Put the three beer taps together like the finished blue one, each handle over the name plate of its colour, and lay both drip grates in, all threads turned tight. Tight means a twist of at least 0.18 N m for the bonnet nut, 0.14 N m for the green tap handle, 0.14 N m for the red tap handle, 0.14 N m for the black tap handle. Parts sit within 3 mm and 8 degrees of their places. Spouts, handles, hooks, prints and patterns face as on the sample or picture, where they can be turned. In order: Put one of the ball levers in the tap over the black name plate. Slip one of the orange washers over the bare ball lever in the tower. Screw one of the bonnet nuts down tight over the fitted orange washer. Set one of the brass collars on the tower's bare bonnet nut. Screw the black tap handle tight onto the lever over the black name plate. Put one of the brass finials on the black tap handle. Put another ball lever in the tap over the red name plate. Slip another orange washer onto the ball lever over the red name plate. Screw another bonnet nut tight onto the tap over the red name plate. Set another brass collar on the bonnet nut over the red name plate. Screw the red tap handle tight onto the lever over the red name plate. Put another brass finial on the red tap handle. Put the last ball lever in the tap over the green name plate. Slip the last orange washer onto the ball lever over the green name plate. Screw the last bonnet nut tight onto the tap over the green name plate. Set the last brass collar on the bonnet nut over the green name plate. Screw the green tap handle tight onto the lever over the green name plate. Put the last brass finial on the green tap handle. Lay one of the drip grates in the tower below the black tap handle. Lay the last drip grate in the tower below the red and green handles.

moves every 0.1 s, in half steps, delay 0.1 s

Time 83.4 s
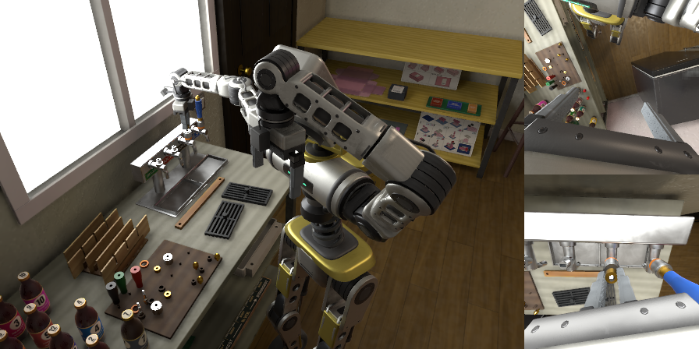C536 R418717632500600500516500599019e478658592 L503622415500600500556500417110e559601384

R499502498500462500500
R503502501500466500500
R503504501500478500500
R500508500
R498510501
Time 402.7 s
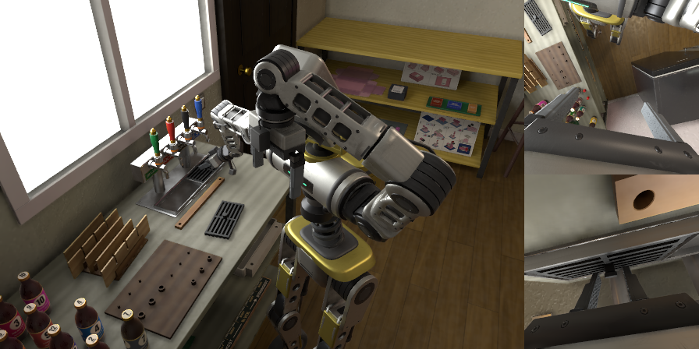C536 R429770642429561534457500410040e463676584 L503622415500600500556500417110e559601384

R518458443500492500500
R525470419501490502500
R531482401501488502500
R532490394501486502500
R534494391499486503500
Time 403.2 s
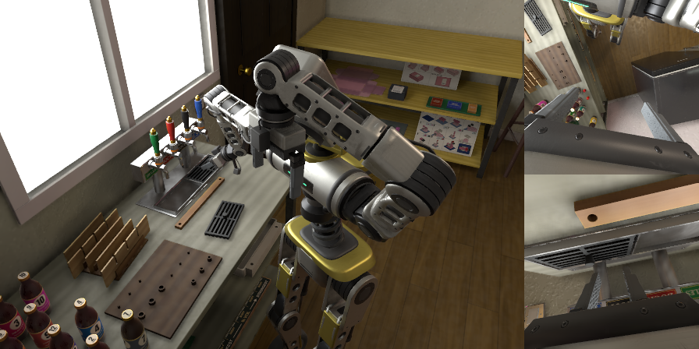C536 R435761625426561530463500407040e459661583 L503622415500600500556500417110e559601384

R534496391499486503500
R534496391501486502500
R534496391501486502500
R534496391499486503500
R534496391499486503500
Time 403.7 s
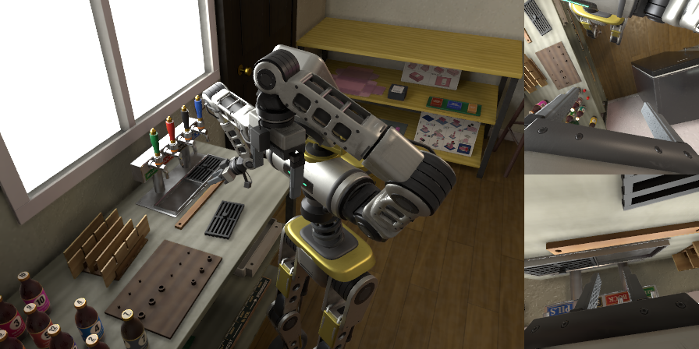C536 R444759595422559521474500403040e458660583 L503622415500600500556500417110e559601384

R532496394501486502500
R533498396501486502500
R531504407501488502500
R525512423499490503500
R517518446499492503500
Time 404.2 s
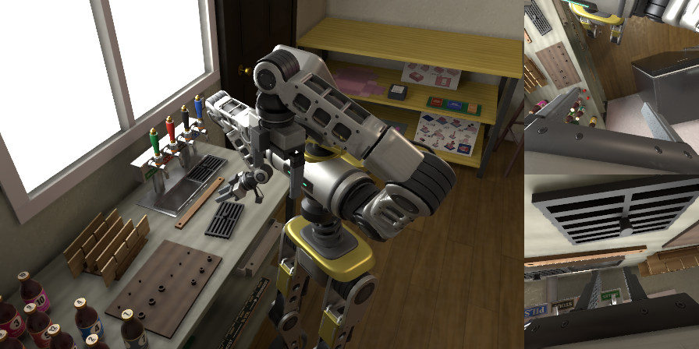C536 R453758567420558512486501401040e460669583 L503622415500600500556500417110e559601384

R509522468
R505518485500498500500
hold
R500502500
hold
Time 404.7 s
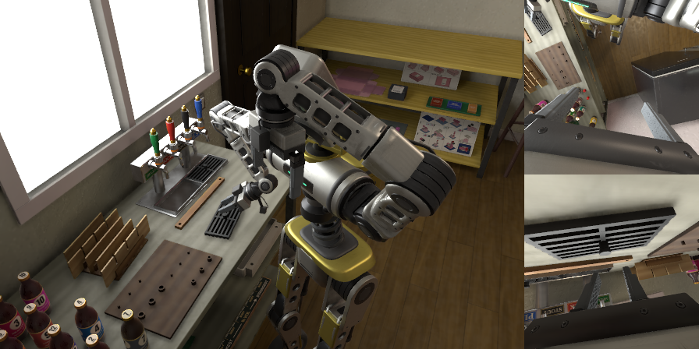C536 R456763558418557508490500401040e463677583 L503622415500600500556500417110e559601384

hold
R500510504
R500520506
R502534504
R501542502
R500536500e503530490
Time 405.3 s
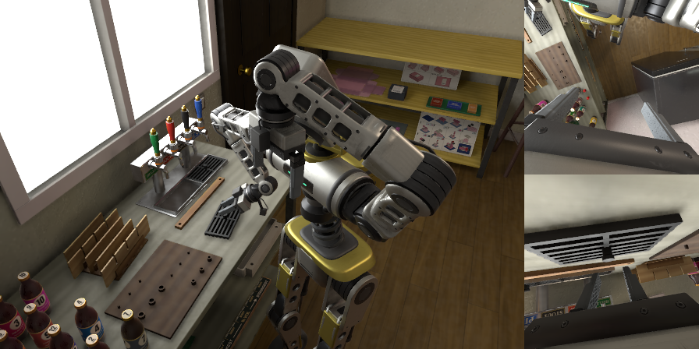C536 R456767559419557508490500400040e463680583 L503622415500600500556500417110e559601384

R500526500
R500516500
R500510500
hold
hold
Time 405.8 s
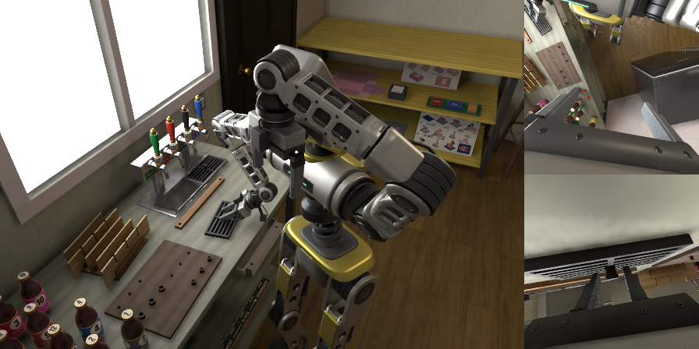C536 R456774559418557508490500400040e464685581 L503622415500600500556500417110e559601384

R500500500500500500460
hold
hold
hold
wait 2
R497486503
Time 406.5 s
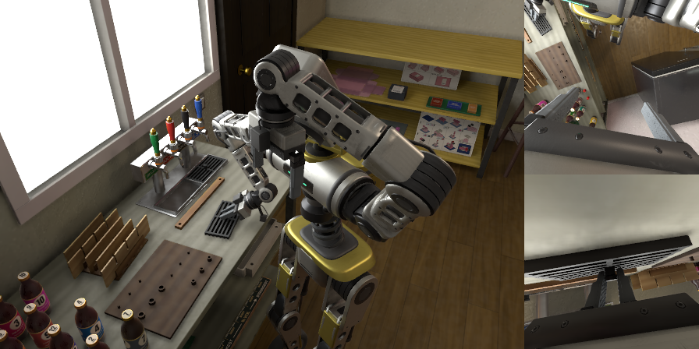C536 R456774559418557508490500400019e464686581 L503622415500600500556500417110e559601384

R489470509
R470464521500504500500
R450464536500506500500
R433472549500508500500
R422480558500508500500
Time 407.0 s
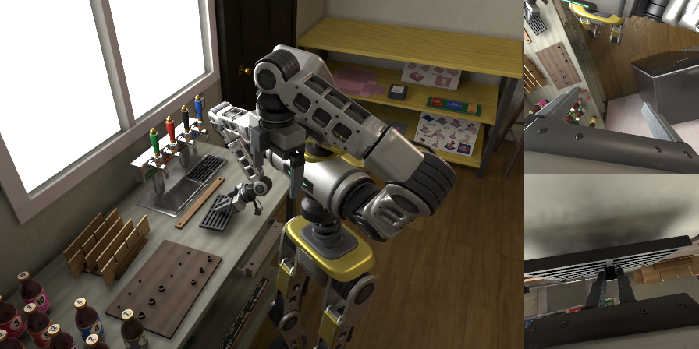C536 R448766565419558511487500401019e460672583 L503622415500600500556500417110e559601384

R415486563501508502500
R415488563500508500500
R416490560500508500500
R416490560500508500500
R420494558500508500500
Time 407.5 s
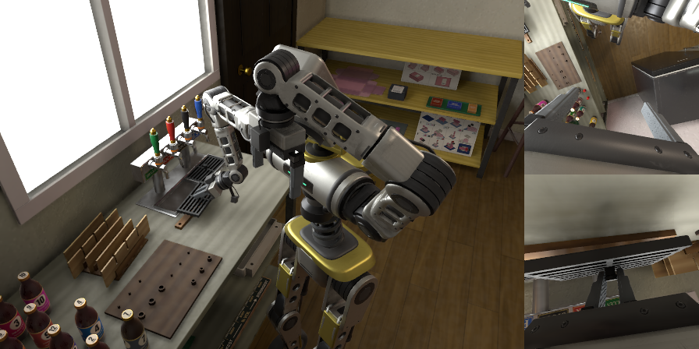C536 R424763582420557517479500402019e458660582 L503622415500600500556500417110e559601384

R426496556500508500500
R437504547500508500500
R450510536500506500500
R470518521
R485518510
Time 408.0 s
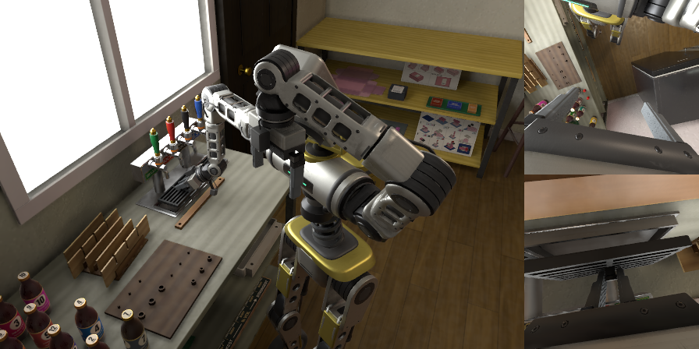C536 R407764595421557522473500404019e457661582 L503622415500600500556500417110e559601384

R497512503
R500504500
hold
hold
R503504501
R503508501
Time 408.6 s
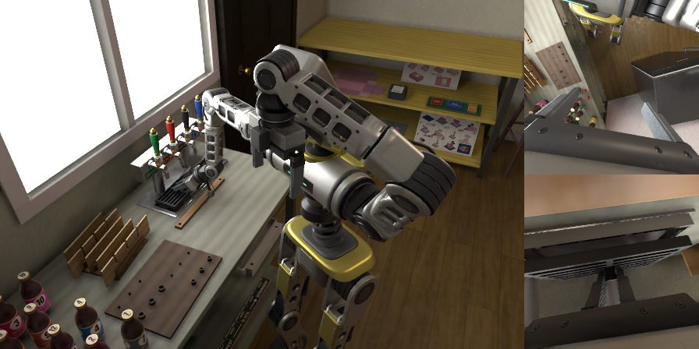C536 R406766595421558522473500404019e457663582 L503622415500600500556500417110e559601384

R503510501
R500512500
R500514500
R500514500
R500514500500502500500
